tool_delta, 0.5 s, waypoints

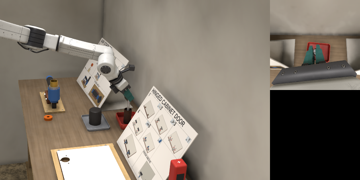R 31 771 1709, 51 80 30, 50 0 -86, 11. Base. Camera 909, 3 39 92, 100 -7 0

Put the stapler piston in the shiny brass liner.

R555487404502500498489 B500500500
